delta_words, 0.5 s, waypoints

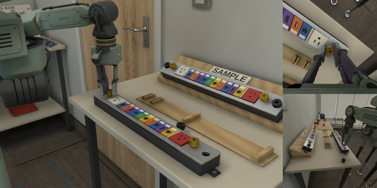R -114 371 895, 0 100 0, -95 0 31, 22. Base. Camera 438, -1 40 92, 100 2 0

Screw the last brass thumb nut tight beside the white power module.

R down 2 cw 69 close 10 B500500500
